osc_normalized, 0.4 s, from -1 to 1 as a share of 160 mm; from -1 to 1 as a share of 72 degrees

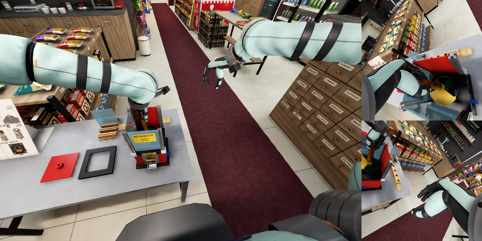R 509 -228 383, 0 0 -100, 86 50 0, 29, tips 12 18 105, 18 60 106, 3 60 105. L 481 51 280, -11 -8 -99, -77 -62 14, 13, tips 13 -23 104, 17 -49 106, 3 -47 105. Base. Head -12 45. Camera 107 -20 671, 64 -14 -75, -21 -98 1

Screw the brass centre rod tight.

[0.000, 0.000, 0.000, 0.000, 0.000, 0.000, 0.26, 0.000, 0.000, 0.000, 0.000, 0.000, 0.000, 0.000, 0.000, 0.000, 0.000, -0.005, -0.003, 0.003, 0.003, -0.689, 1.00, 0.000, 0.000, 0.000, 0.000, 0.000, 0.000, 0.000, 0.000, 0.000, 0.000, 0.000, 0.000, 0.000, 0.000]
